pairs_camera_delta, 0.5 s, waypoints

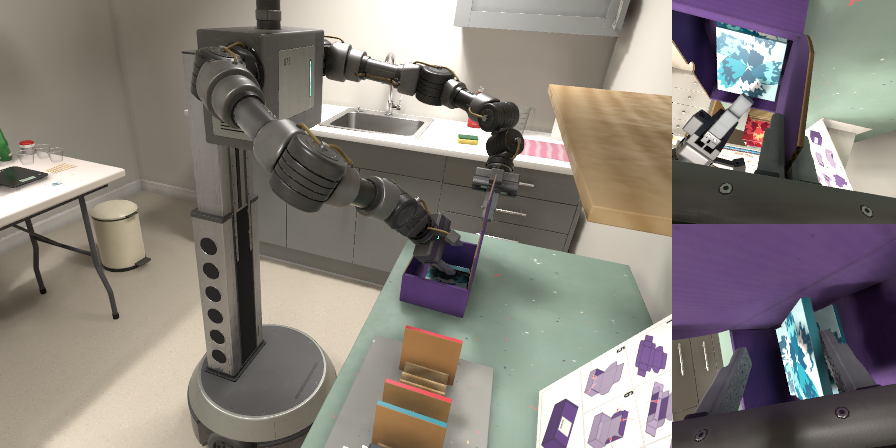R 285 79 1064, 66 48 58, -33 88 -35, 66. L 384 -21 1109, -32 91 -27, 92 22 -34, 3. Base. Camera 1491, 5 -89 -45

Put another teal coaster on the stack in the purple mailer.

R: position x=+0 y=+36 z=+12 rotation rx=-8.5 ry=-2.2 rz=+3.5 grip=+4 | L: position x=+0 y=-1 z=+0 rotation rx=-0.2 ry=+0.0 rz=+0.2 grip=-2 | base forward=+0 left=+0 turn_left=+0.0
